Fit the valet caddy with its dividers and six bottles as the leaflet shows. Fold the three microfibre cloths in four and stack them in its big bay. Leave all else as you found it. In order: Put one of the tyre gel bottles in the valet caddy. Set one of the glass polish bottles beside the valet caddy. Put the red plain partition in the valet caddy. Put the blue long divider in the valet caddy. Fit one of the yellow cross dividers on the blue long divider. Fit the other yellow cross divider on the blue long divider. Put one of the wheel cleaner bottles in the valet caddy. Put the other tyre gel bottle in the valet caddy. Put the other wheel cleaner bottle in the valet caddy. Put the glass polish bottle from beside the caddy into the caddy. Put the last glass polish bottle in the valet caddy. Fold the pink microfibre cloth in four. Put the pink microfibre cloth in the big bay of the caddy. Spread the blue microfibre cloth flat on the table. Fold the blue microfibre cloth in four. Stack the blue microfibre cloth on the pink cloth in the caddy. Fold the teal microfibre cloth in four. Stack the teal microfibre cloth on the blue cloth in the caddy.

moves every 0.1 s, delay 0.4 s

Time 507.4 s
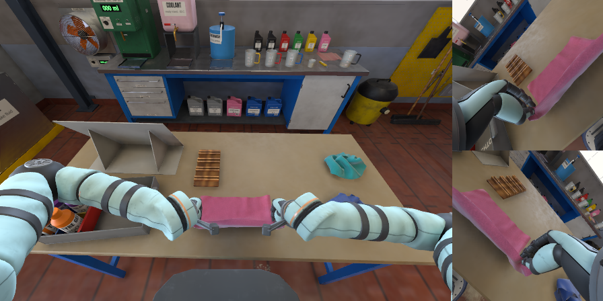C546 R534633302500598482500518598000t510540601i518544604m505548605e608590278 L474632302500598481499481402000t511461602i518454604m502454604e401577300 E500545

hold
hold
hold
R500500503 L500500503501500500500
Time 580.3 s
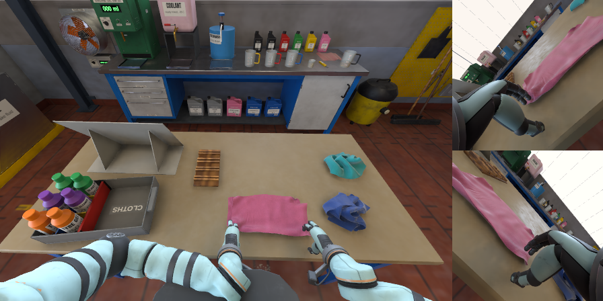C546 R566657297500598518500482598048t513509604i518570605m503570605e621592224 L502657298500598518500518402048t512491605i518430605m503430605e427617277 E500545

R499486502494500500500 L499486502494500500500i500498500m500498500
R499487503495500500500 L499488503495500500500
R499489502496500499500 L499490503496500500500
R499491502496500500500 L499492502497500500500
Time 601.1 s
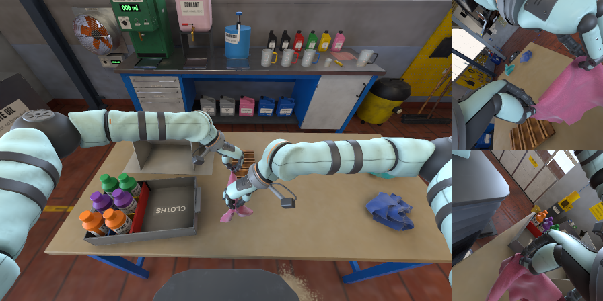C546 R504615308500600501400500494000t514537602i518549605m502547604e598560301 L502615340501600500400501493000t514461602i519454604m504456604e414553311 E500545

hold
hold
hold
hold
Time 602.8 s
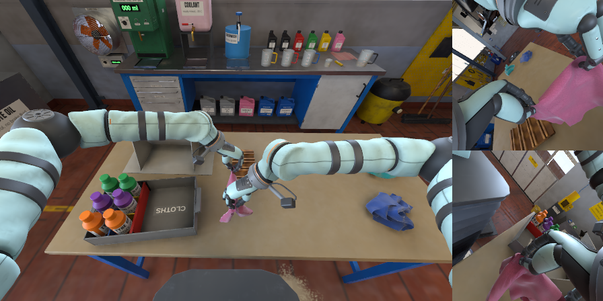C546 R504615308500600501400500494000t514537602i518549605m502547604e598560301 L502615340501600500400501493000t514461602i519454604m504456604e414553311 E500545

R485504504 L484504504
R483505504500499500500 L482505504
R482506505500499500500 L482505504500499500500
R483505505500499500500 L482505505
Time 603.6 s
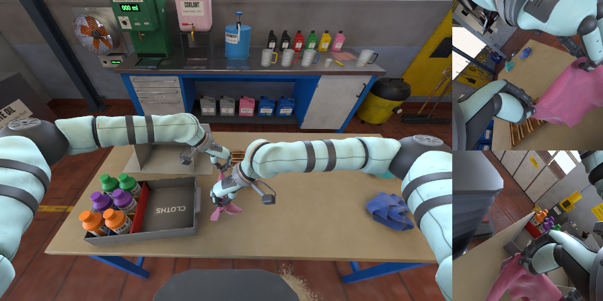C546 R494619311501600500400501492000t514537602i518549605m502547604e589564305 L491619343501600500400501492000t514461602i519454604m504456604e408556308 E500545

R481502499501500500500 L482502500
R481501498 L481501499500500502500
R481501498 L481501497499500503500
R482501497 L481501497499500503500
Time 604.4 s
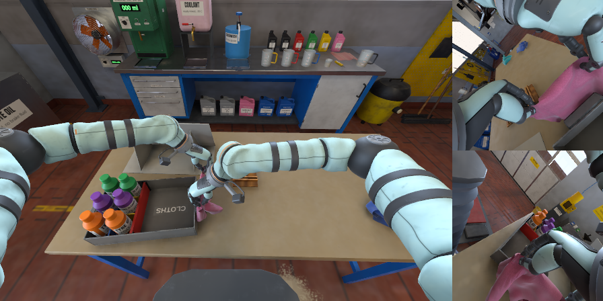C546 R477623313500600500400500491000t514537602i518549605m502547604e573568310 L475623345496600500401496490000t514461602i519454604m504456604e398558303 E500545

R483503497500500500500 L482504497499500504500i497521489
R483505497 L483505497499500504500
R483506497501500499500 L484506498500500504500
R483506497 L484506497500500505500t504471481
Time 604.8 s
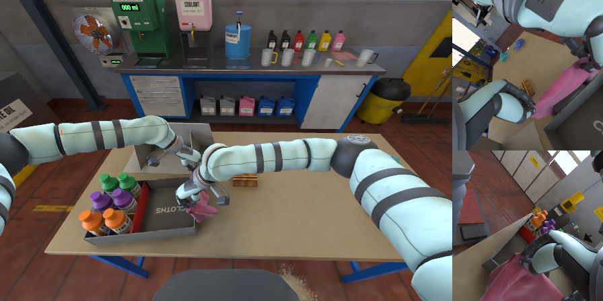C546 R469624312500600500400500491000t514537602i518549605m502547604e564569312 L466624344492600500401492490000t514461602i519454604m504456604e394556300 E500545

R483506497 L484507497499500505500
R484507497500500499500 L484507497499500505500
R484507497 L484507497500500505500
R484507497 L484507498500500505500
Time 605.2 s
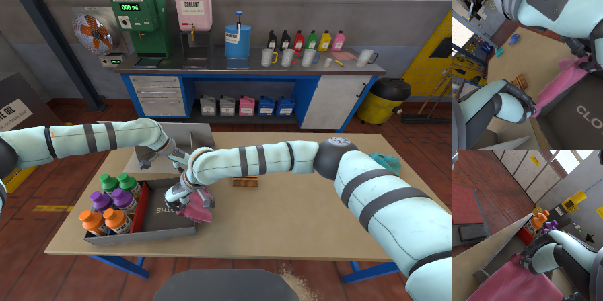C546 R461627311502600500400502490000t514537602i518549605m502547604e556571312 L458627343486599499401486490000t514461602i518454604m504456604e391556298 E500545

R485508497501500499500 L485508498500500505500
R485510497 L486510498500500505500
R486511497 L487511498500500504500
R487511498500500499500 L487511497500500504500
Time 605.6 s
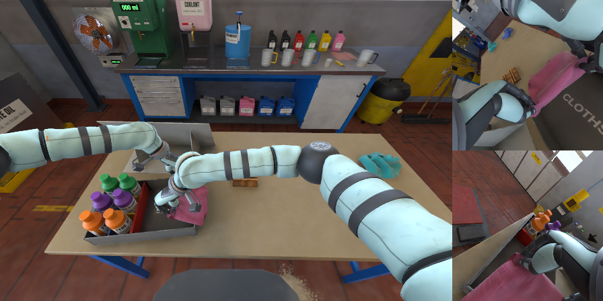C546 R453631310503600500401503490000t514537602i518549605m502547604e547573310 L450631342479598498403479491000t514461602i518454604m504456604e389556296 E500545

R487511498 L488511497500500505500
R488511497501500499500 L489511498499500504500
R491509497501500499500e485500494 L491509498499500503500
R493506498e487496496 L493507498500500503500
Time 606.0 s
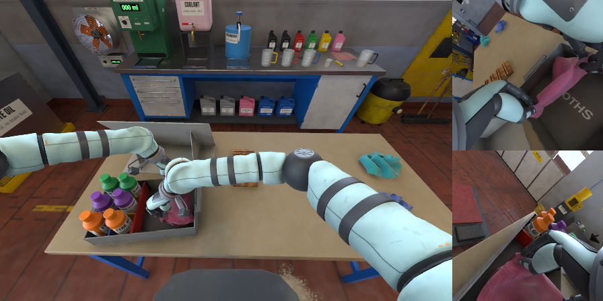C546 R446636310505600500401505490000t514537602i518549605m502547604e539576308 L443636342473596498404473491000t514461602i518454605m504456604e388557295 E500545

R495504498e490495498 L496504499
Re494498499 L499501499500500501500
R501499499
L501498499
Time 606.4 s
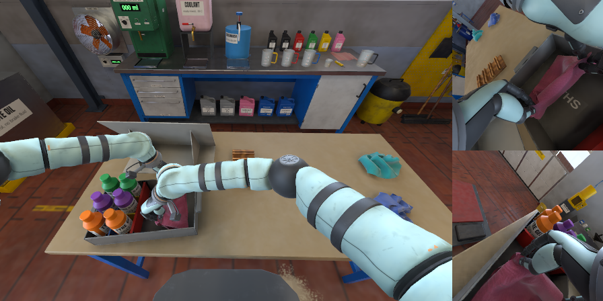C546 R441642309507600501401507490000t514537602i518549605m502547604e532578305 L438642341467595497406467491000t514461602i518454605m504456604e388559294 E500545

hold
hold
hold
hold
L502498499
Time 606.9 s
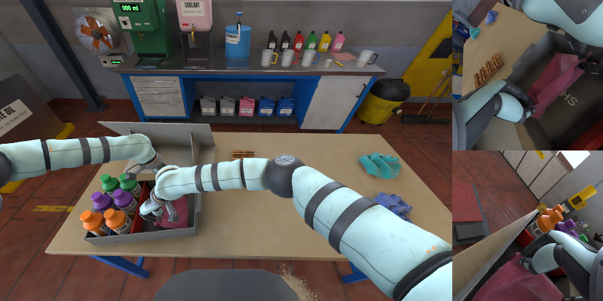C546 R440643309507600501401507490000t514537602i518549605m502547604e529577305 L437643341466594497406466491000t514461602i518454605m504456604e388560294 E500545

R503498499
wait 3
R499501498 L500500499500500501500
R498503498500500502500 L498502499500500502500
R497504499500500503500 L497504499500500502500
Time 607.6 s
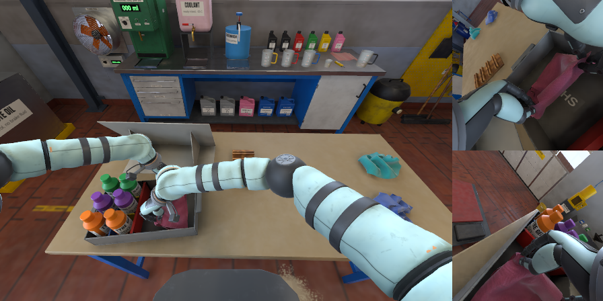C546 R440643309507600501401507490000t514537602i518549605m502547604e530577305 L437643341466594497406466491000t514461602i518454605m504456604e388560295 E500545

R496504499500500503500 L496505499500500502500
R496505498500500504500 L495505498500500503500
R496506498500501504500 L495506498500500503500
R496506498500500504500 L496506498500500503500
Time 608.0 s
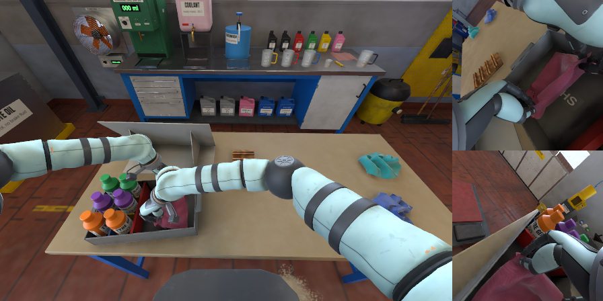C546 R439644309506600501401506490000t514537602i518549605m502547604e529578304 L436644341465594496407465491000t514461602i518454605m504456604e388560295 E500545

R496506498500500504500 L495506499500500503500
R496506498500500504500 L495506499500500503500
R496507498499500504500 L496507498500500503500e504501503
R496507499499500504500 L497507498
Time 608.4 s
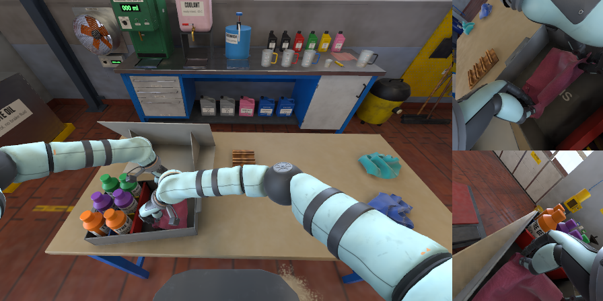C546 R437647309500600500400500491000t514537602i518549605m502547604e529583302 L434647341461592496408461491000t514461602i518454605m504456604e389562295 E500545

R497507498500500503500 L497507499500500502500
R498507498500500503500 L497507499500500502500
R498508498500500503500 L497507499500500502500
R498507498500500503500 L498507498500500502500
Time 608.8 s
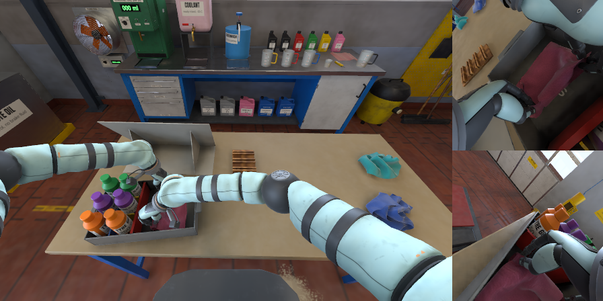C546 R434651309494600499401494491000t514537602i518549605m502547604e528587299 L431651341457590496410457491000t514461602i518453605m504456604e390563296 E500545

R498505498500500503500e497503497 L498505498
R499503499e496499499 L499503499501500501500
R499502499500500501500e497500498 L499502500
Re498500499 L500500499500501501500
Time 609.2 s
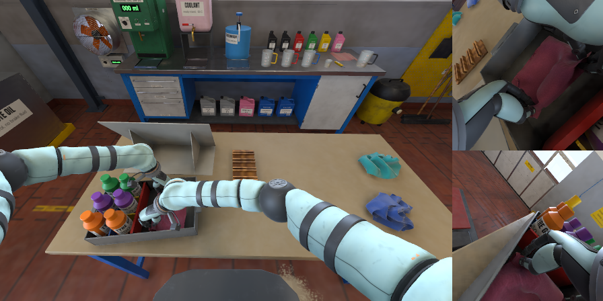C546 R432655309489599499401489490000t514537602i518549605m502547604e527591296 L429655341455589495411455491000t514461602i518453605m504456604e391565296 E500545

hold
hold
hold
hold
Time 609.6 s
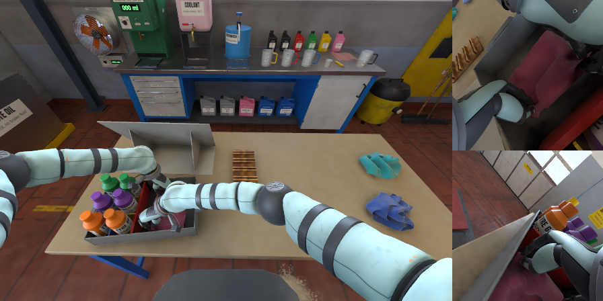C546 R431657308487599498401487490000t514537602i518549605m502547604e525590296 L428657340454589496412454491000t514461602i518453605m504456604e391565296 E500545

Rt503527484i499479489m502491495 Lt504475485i498519490m500508495
Rt501511494i499490495m502499498 Lt501491495i499508496m499500498
Rt499491501i500504500m501507501 Lt500511502i499494500m499490501
Rt499484502i501508500m501510501 Lt499518502i499490500m499487501
Rt499482502i501510501m501509501 Lt500520502i499489500m500488501
Ri500507500 Lt500513502i500493501m500494501
Rt500495500i500502500m500502500 Lt500505501
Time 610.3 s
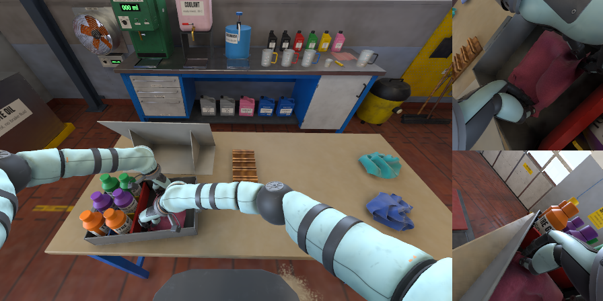C546 R431657308487599499401487490000t514537602i517549605m502548604e525590296 L428657340453588496412453492000t513461602i518453605m504455604e391565296 E500545

Rt500500501 Lm500501500
Rt500501500 Lt500499500i500501500
hold
hold
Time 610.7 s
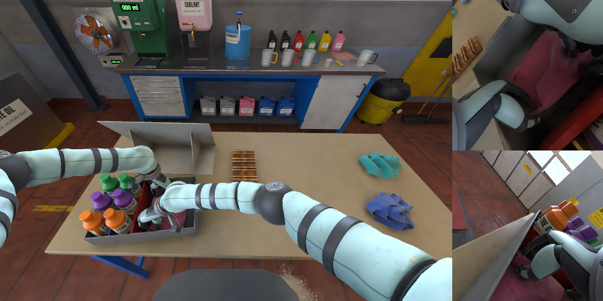C546 R431657308487599498401487490026t512520604i518558605m504558605e525590296 L428657340453588496412453492026t513480604i518442605m503441605e391565296 E500545

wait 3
Rt500503500i500498500m500499500
Rt501508498i500495499m500497499
Rt501512497i500493498m500496499
Rt501508498i500495499
Rt500501500i500499500
Rt500497501i500501501
hold
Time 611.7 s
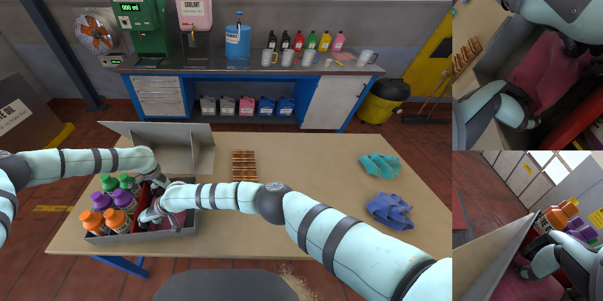C546 R431657308487599498401487490018t513525603i518555605m503556605e525590296 L428657340453588496412453492024t513479605i518442605m503442605e391565296 E500545

Rt500497502i500501501m500500501
Rt499497501i500501500
Ri500501500 Li500499500m500499500
R502495499t500498500i500501500m500501500 L501495499
R502490498t500498500i500502500 L502490499500499500500t500501500
R502485498501500499500t500494501i500506501m500505500 L503485499500499499500t500502500i500498500m500498500
R502482499501500498500t500497500i500502500m500502500 L503482499t500501500i500499500m500499500
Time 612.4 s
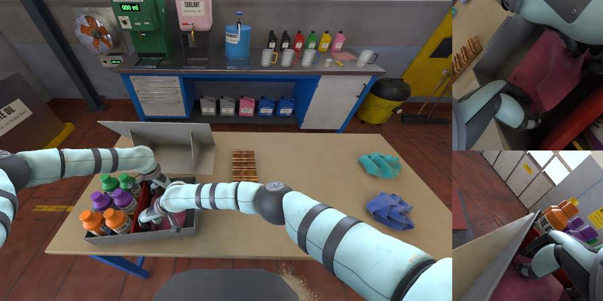C546 R431657308487599498401487490015t513527604i518553605m503554605e525590296 L428657340453588496412453492024t513479605i518442605m503442605e391565296 E500545

R504480499500501498500t500494500i500505500m500505500 L503481499500500498500t500502500i500498500m500498500
R505479499500501498500t500496500i500503500m500503500 L504479499500500496500
R506479499500500497500 L506479499500500496500
R507479499500499497500 L507479500500500495500
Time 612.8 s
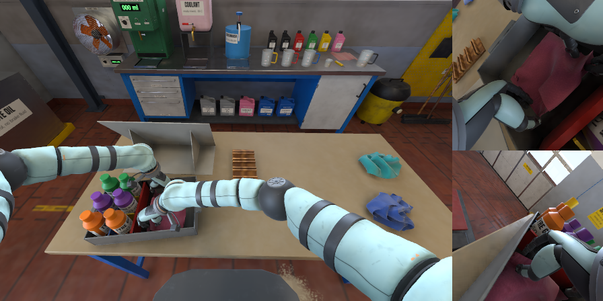C546 R432653308488599499401488490022t513523604i518557605m503557605e527586299 L429652340454589496412454491027t513481605i518441605m503441605e390562296 E500545

R508479499500500497500 L507479500500500495500
R508479499500500497500 L507479500501500495500
R510480500500500497500 L509480499501500494500
R511481499500500498500 L510482499500500493500
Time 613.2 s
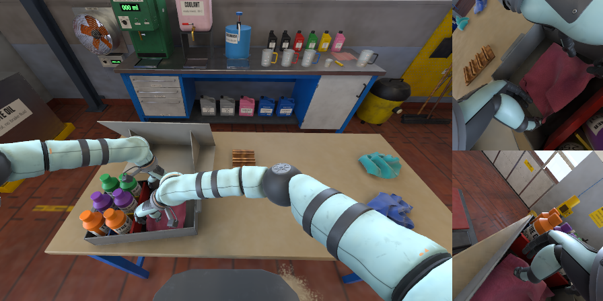C546 R433645308491600500401491491029t513519604i518560605m503560605e529580303 L431645340458591496410458491030t513482605i518439605m503439605e388559294 E500545

R512482500500500498500 L512483500500500493500
R514483500e510485507 L513483501501500493500
R514484500500500499500 L512484500501500493500
R512486500500500499500 L511486499500500493500
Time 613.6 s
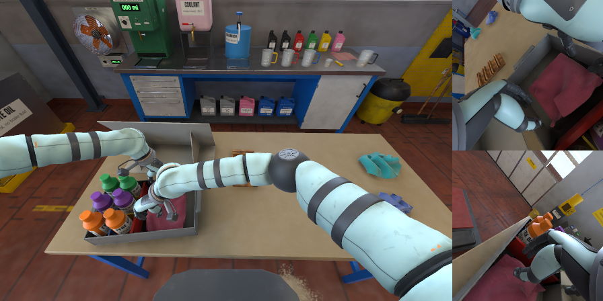C546 R437637309496600500400496491030t513518604i518560605m503561605e531573307 L434636341466594497406466491030t513482605i518439605m503439605e385555292 E500545

R509489499 L509489499500500495500
R507492499500500499500 L506491500501500496500
R505494499 L504494500
L502497499
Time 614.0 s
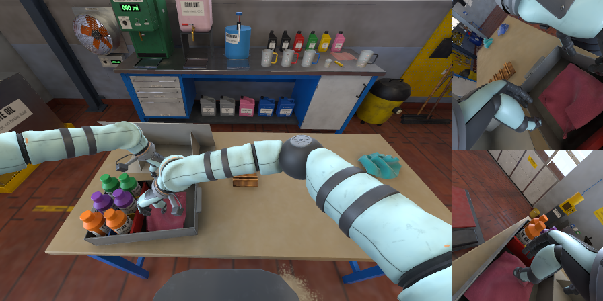C546 R443629310498600500400498491030t513518604i518560605m503561605e537566311 L440629341478597498403478491030t513482605i518439605m503439605e383554291 E500545

hold
hold
R511496501500501500500t500499500i500501500m500501500 L505496498500497499500t500501500m500499500
R521494502500503500500t500498500i500502500m500502500 L510493497500494498500t500502500i500498500m500498500
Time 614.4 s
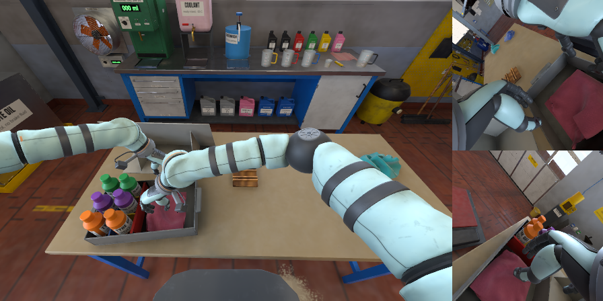C546 R445627310499600500400499491030t513518604i518560605m503561605e539564311 L442627342483598498402483491030t513482605i518439605m503439605e383554291 E500545

R530491503500505500500 L514491496501493498500e500493500
R536490504500506500500t500498500i500502500m500502500 L517489495501492497500t500502500i500498500m500498500e501492501
R539489504500506499500 L518488495501491497500
R541489505500506499500t500498500i500502500m500502500 L518489494501490497500t500502500i500498500m500498500
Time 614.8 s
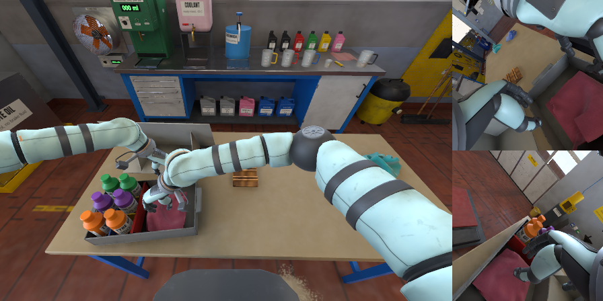C546 R448626310500600500400500493031t513518604i518561605m503561605e541564312 L443626342484599498402484487031t513482605i518439605m503439605e383554290 E500545

R541489505500506499500t500498500 L518490494501489496500
R541489505499507499500t500497500i500502500m500502500 L517490495501489497500t500502500
R541490505499508500500 L516492494501490498500i500499500
R542492504500508500500 L516494493501490498500i500499500m500499500
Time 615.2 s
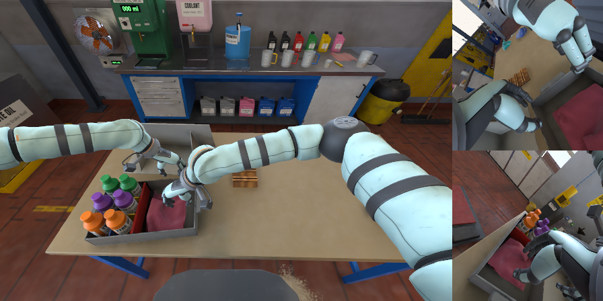C546 R463622313500600501400500502035t512516604i518563605m503563605e555559314 L450622340488599497404488474035t513484605i518437605m503437605e383551291 E500545

R543496503500509499500 L516495493501490498500
R543499503500509499500 L515496493501489498500t500501500
R542501503500510500500 L514497493501489498500
R542502502499511500500 L513499493500489499500
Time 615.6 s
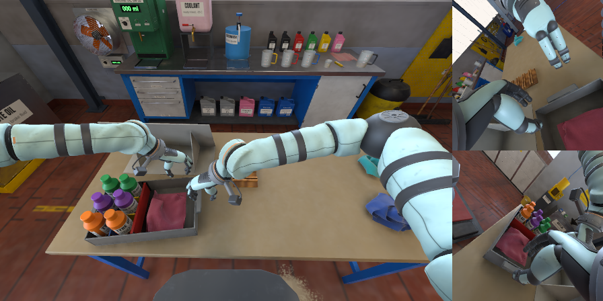C546 R481618315500600500401500513039t512513604i518565605m503565605e573555313 L457619338493600497409492459038t512486605i518435605m503435605e383548291 E500545

R542502502499511499500 L513500493500489499500
R541502503500510499500 L513500492501489499500
R541502502500510500500 L512500492501489500500e507504507
R542502502500511500500 L511500493500489500500
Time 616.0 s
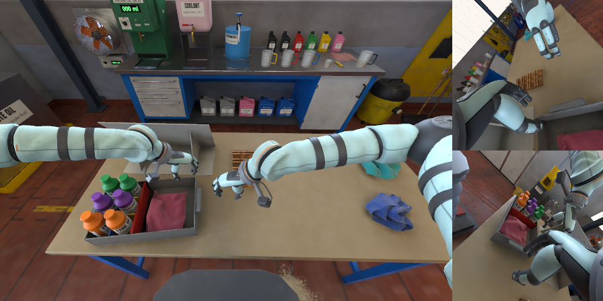C546 R503618317500600500405500530040t512513604i518565605m503565605e595553304 L464618335496600497418495442039t512487605i518435605m503435605e385547293 E500545

R542502503500511499500 L512501492500489499500
R541501503500511499500 L512500492501489499500
R541502501500511499500 L512501493501489500500
R541502501500511500500 L512501493501489500500
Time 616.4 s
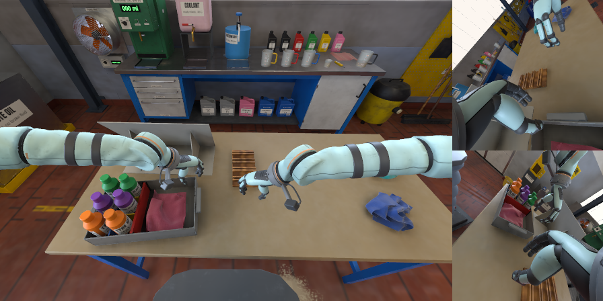C546 R521619319500600500411500545040t512513604i518565605m503565605e610551292 L470618332497600498429496430039t512487605i518435605m503435605e388549296 E500545

R541502499500511500500 L511501492501490499500
R541502496500513499500 L511501492500490499500
R540502492500514499500 L511501492500489500500
R540502489500515500500 L511501492501489500500
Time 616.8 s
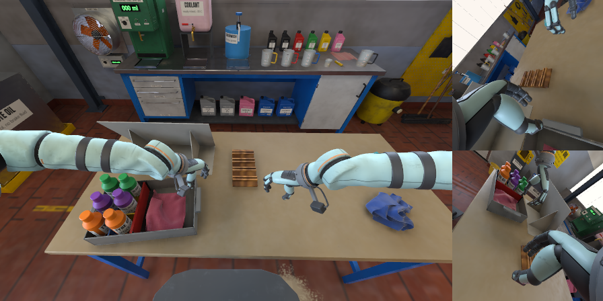C546 R540620320500600500420500560040t512513604i518565605m503565605e620548278 L475619330498600499442498418039t512487605i518435605m503435605e392553299 E500545

R540502487500515500500 L511501493501489499500
R538501487500515499500 L511501493501490499500
R534501488500514499500 L510500493500491500500
R529501490500512500500 L508500494500492500500
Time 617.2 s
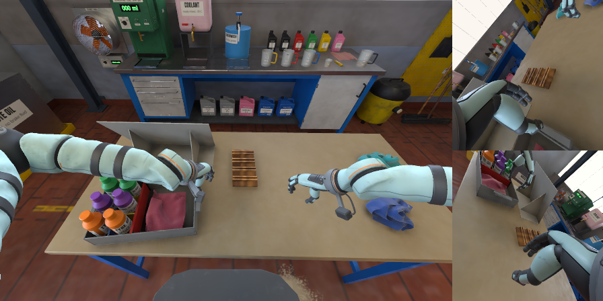C546 R556622318500600500432500573040t512513604i518565605m503565605e625545267 L479620327499600499455498411039t512487605i518435605m503435605e396556302 E500545

R523501492500509500500 L506500495501493500500
R516500494500506499500 L504500496501495500500
R508499497500503499500
hold
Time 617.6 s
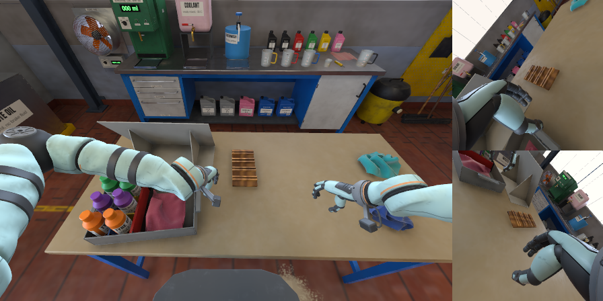C546 R574623313500600500452500588040t512513604i518565605m503565605e629538250 L485621324500600499470499405039t512487605i518435605m503435605e404560307 E500545

L499499499
hold
hold
hold
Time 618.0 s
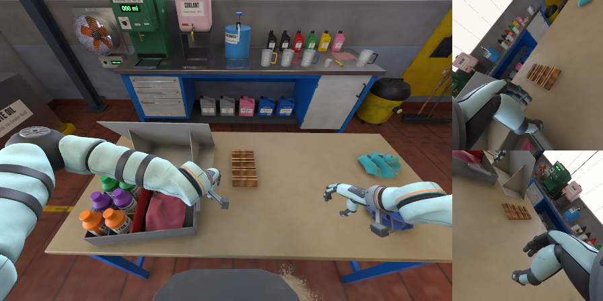C546 R579624312500600500457500590040t512513604i518565605m503565605e629536247 L486621323500600500474500403039t512487605i518435605m503435605e407561308 E500545

R498498499 L498498499
R497498499 L497499499
hold
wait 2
B500498500
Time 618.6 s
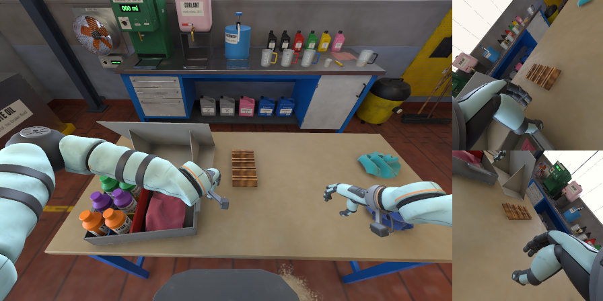C546 R579624312500600500457500590040t512513604i518565605m503565605e629536247 L486621323500600500474500403039t512487605i518435605m503435605e407561308 E500545

B500493500
B500484500
B500475500
B500466500
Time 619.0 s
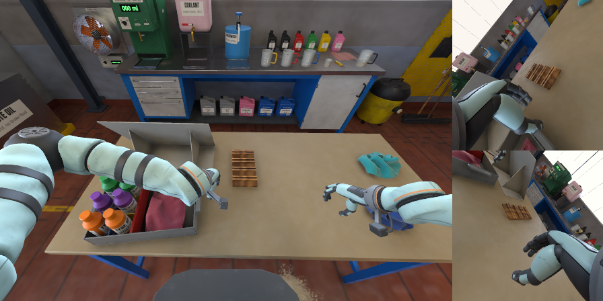C546 R578623312500600500457500590040t512513604i518565605m503565605e629536247 L486621323500600500474500403039t512487605i518435605m503435605e407561308 E500545

R506501499500501501500 B501458500
B501452500
B500446499
B500441499
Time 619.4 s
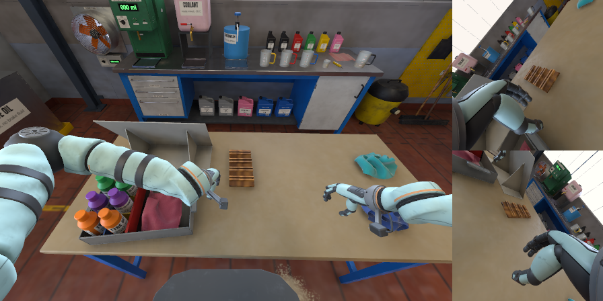C546 R579623312501600500457500590040t512513604i518565605m503565605e632536247 L487622323500600500474500403039t512487605i518435605m503435605e409561308 E500545

B501438500
B501435500
B500433499
B500434499
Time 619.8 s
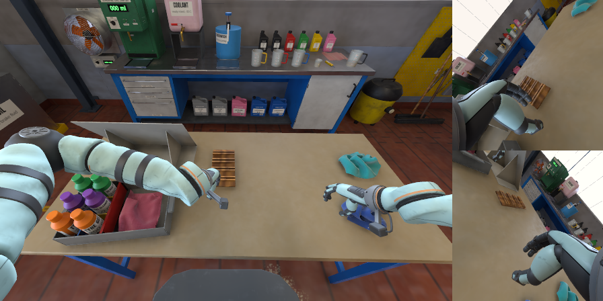C546 R578624312500600500458500591040t512513604i518565605m503565605e629536247 L486622323500600500474500403039t512487605i518435605m503435605e407561307 E500545

B501435500
B501437500
R497498499 B501440500
B500445500
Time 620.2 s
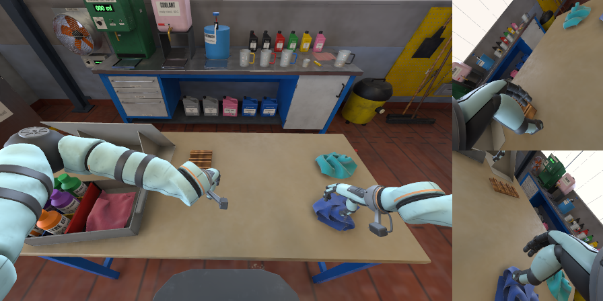C546 R578624312500600500458500591040t512513604i518565605m503565605e629536247 L486621323500600500474500403039t512487605i518435605m503435605e407561308 E500545

B500452499
B500458499
B501465500
B501474500
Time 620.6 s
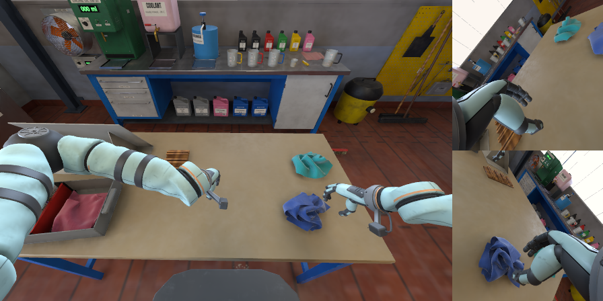C546 R578624312500600500458500591040t512513604i518565605m503565605e631536247 L485621323499600500474500403039t512487605i518435605m503435605e408561307 E500545

B500483500
B500491500
hold
hold
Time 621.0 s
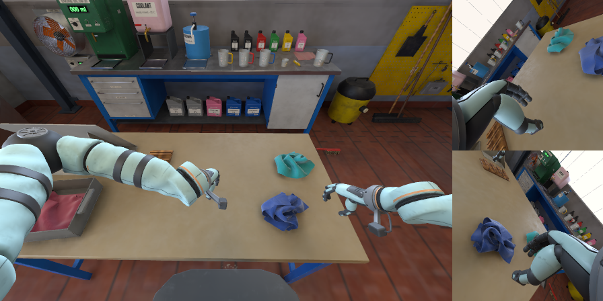C546 R577624312500600500458500591040t512513604i518565605m503565605e628536248 L485621323499600500474500403039t512487605i518435605m503435605e405561308 E500545

hold
hold
hold
R501499499
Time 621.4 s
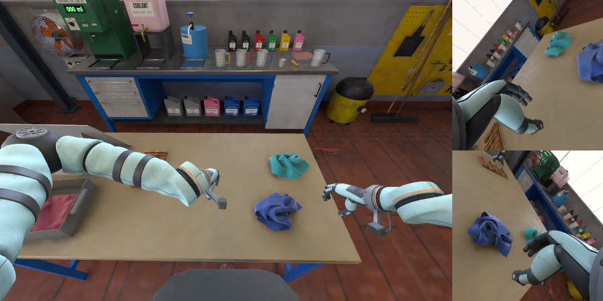C546 R577624312500600500458500591040t512513604i518565605m503565605e628536248 L485621323499600500474500403039t512487605i518435605m503435605e405561307 E500545

hold
hold
hold
hold
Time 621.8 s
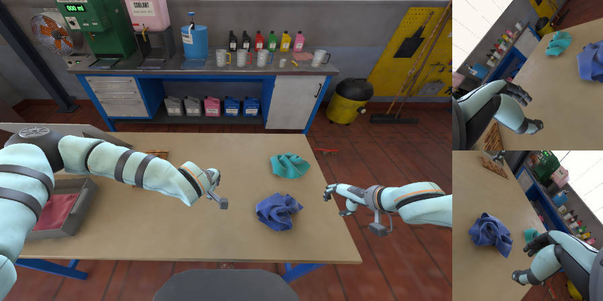C546 R578624312500600500458500591040t512513604i518565605m503565605e629536247 L486621323500600500474500403039t512487605i518435605m503435605e407561308 E500545

R498501501500504500500t500501500
R498503503500508500500i500499500
R497505505500511500500m500499500
R496507506500514500500t500502500i500498500m500498500
